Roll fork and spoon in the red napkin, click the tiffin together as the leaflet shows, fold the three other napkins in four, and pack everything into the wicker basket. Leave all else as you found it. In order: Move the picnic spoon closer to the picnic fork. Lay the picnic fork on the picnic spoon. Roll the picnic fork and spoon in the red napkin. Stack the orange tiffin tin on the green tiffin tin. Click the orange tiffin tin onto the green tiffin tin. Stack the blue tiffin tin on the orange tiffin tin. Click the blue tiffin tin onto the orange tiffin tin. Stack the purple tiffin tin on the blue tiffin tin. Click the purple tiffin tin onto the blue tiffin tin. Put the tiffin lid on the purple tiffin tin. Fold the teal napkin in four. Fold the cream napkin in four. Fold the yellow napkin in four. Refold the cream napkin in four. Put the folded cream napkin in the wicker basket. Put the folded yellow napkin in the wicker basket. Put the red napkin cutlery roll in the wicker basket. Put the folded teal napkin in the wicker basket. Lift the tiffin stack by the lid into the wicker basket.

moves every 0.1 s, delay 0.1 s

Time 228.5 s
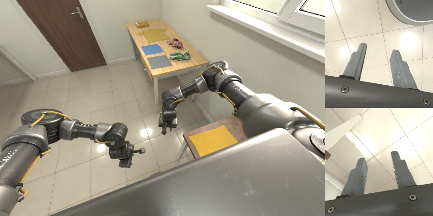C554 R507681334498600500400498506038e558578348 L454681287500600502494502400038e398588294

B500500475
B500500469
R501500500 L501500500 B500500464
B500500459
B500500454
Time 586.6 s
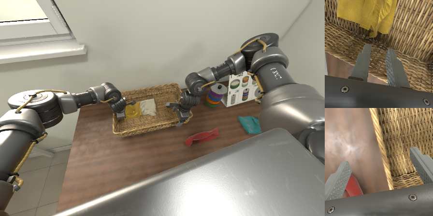C554 R523655341481598509478487597092e587553347 L430666359480592533522537410024e402573301

R548511483497500493500e533510487
R547514483497500493500e534514485
R546516484497499493500
R545518484497499493500
R543521485497500493500e524516483
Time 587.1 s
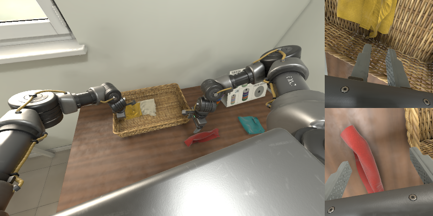C554 R551663331494600503476496597092e608560337 L430666359480592533522537410024e402573301

R538528487498500495500e527522480
R533533490e522521480
R525530493
R515522496500500500500
R506512498
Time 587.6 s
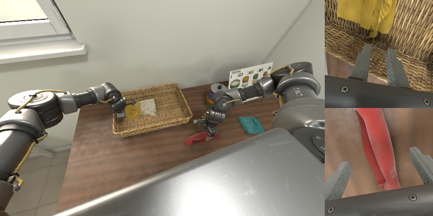C554 R568676326500600500476500597092e617569329 L430666359480592533522537410024e402573301

hold
hold
hold
L506502506500500499520
L511506512500501497500
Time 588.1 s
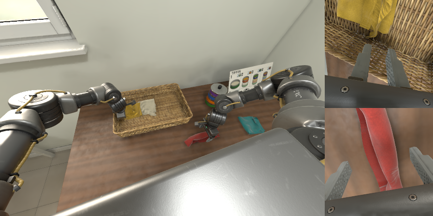C554 R570679326500600500476500597092e618570328 L430666359480592533522537410024e402573301

R500500500 L515511518500502494500
L516514521500503493500
L515516522500502493500
L514519521500502493500
L512522520499501494500
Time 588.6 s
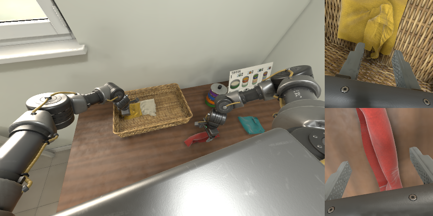C554 R570679325500600500476500597092e618570328 L437672368490594533523534409044e411578303

L510524517499500495500
L508520513500500496500
L505515509500500497500
hold
L500502501
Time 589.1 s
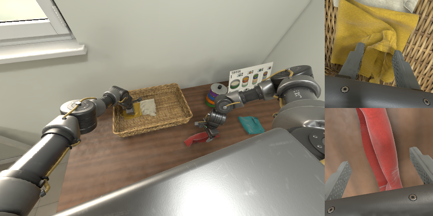C554 R570679325500600500476500597092e618570328 L442683376499595531525530408044e428587303

hold
hold
hold
hold
hold
L499499500
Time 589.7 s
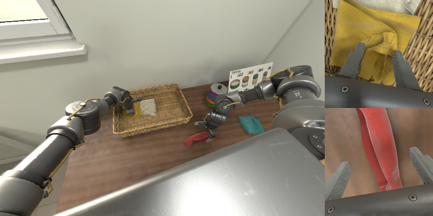C554 R570679325500600500476500597092e618570328 L442684377499595531525530408044e429587303

hold
hold
hold
L498498503502500501497
L495496507503500501500
L493496509504500501497
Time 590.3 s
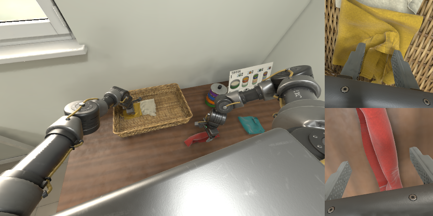C554 R570679325500600500476500597092e618570328 L442683378498594533525532409041e429587303

L493498509504500502500
L494499509504500502497
L495500509504500502500
L495503510504499502497
L495506509504499502500
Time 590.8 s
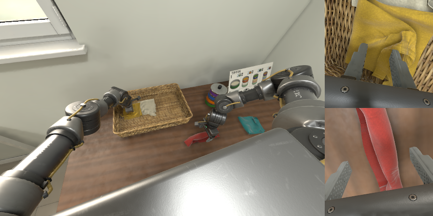C554 R570679326500600500476500597092e618570328 L438682383495592540524540411033e429588303

L494511507504499502497e525512495
L497508508503500502500e529514493
L500500508502501501497e522511494
L501497505
L499499500501500501497
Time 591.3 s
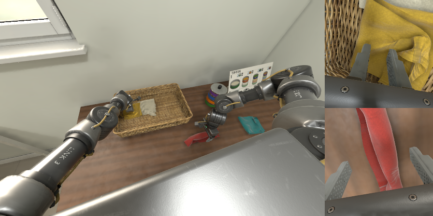C554 R570679326500600500476500597092e618570328 L437685387493589544523545414027e441594300

hold
L499500500500500500497
hold
L500500500500500500497
hold
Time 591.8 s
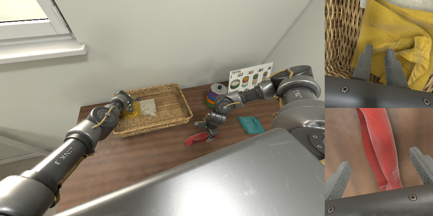C554 R570679325500600500476500597092e618570328 L437685387492589544523545414018e442594300

L500500500500500500497
hold
L500500499500500500497
hold
L500500500500500500497
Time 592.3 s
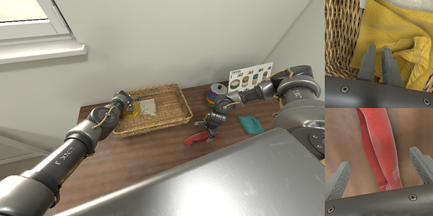C554 R570679326500600500476500597092e618570328 L437685387492589544523545414012e442594300

hold
L500500500500500500497
hold
hold
L499504500501500500500
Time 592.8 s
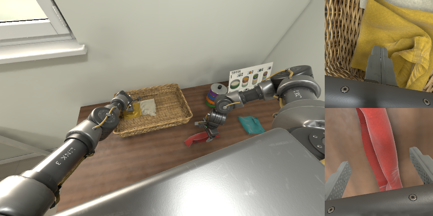C554 R570679326500600500476500597092e618570328 L437685387492589544523545414000e442594300

L499508500503500501500
L501510499504500501500
L501510498505499501500e500508496
L500510494502498500500e490501500
L502505492499497498500e478493505
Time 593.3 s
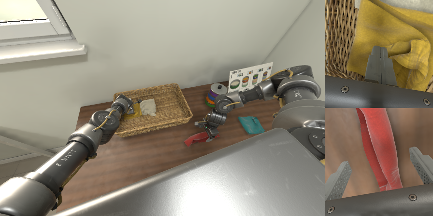C554 R570680326500600500476500597092e618570328 L437690386491586549523550417000e442598298

L507500491498497497500e473491506
L508498490497496497500e477492503
L509500487497496497500e483495502
L510500488497497497500
L509500490497496497500
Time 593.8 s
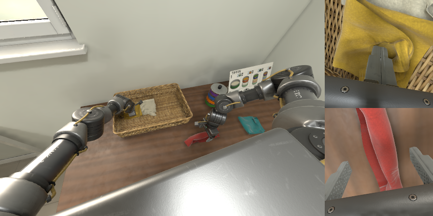C554 R570679326500600500476500597092e618570328 L441691381492589545531545416000e431594300

L508501491497496497500
L508501492497496497500
L508500492497496497500
L509500492497496497500
L509500492497496498500
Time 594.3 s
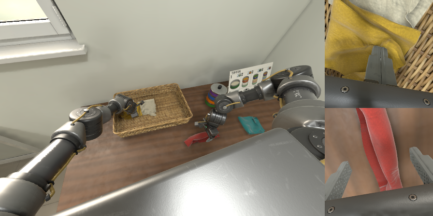C554 R570680325500600500476500597092e618570328 L446691376494592540540539417000e430593300

L511501491497496498500
L512501490496497498500
L513500490496498498500
L513500490496498498500
L512499489497498498500
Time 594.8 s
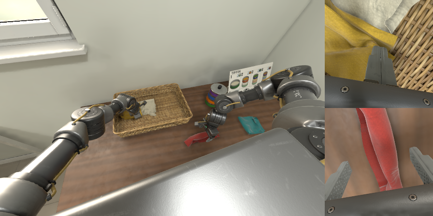C554 R570680325500600500476500597092e618570328 L452691371495594533546532417000e432593300

L511498489497498498500
L508495490
L506491492498500500500
L501488496499502501500
L498486500500503502500
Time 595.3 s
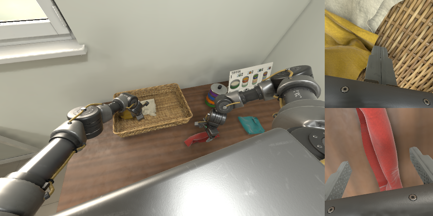C554 R570680326500600500476500597092e618570328 L457688366496596529548527417000e430592301

L493486501500503503500
L492486502500503503500
L490487502500504502500
L490488502500504502500
L488490502500503503500
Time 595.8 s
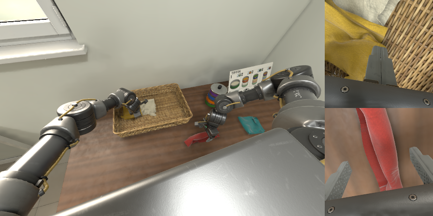C554 R570680326500600500476500597092e618570328 L452680367493595530540530414000e423586303

L488492502501503504500
L486492503502504504500
L485493503502504504500
L485495503502503504500e493493502
L485496503502502504500
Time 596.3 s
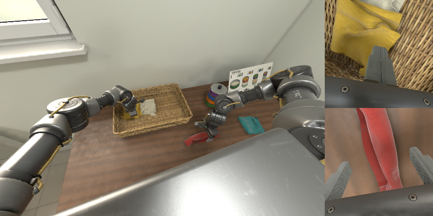C554 R570680326500600500476500597092e618570328 L445677369489594533533535412000e419583303

L487496503501502503500
L491498502
L496500501500501501500
L498500500
hold
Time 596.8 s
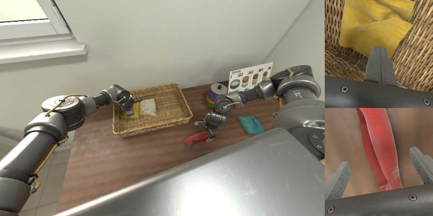C554 R570679326500600500476500597092e618570328 L440675370486593535529537412000e416581303

hold
L496500501500501501500
L492500503501502503500
L487501505501502505500
L485502506501503506500
L485503506501503506500
